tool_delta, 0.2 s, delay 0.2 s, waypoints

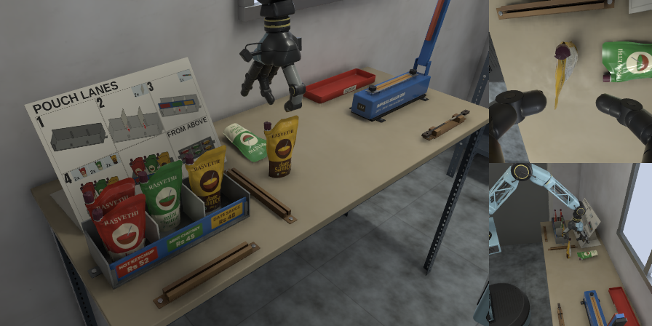R 88 448 923, 7 99 -11, -51 13 85, 55, tips 0 -39 163, 30 120 161, 0 39 167, -30 121 160. Base. Camera 642, 0 56 83, 100 0 0

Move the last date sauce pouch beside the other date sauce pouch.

R500500500500500500597t500447513i500470517m500550511r500470518 B500500500
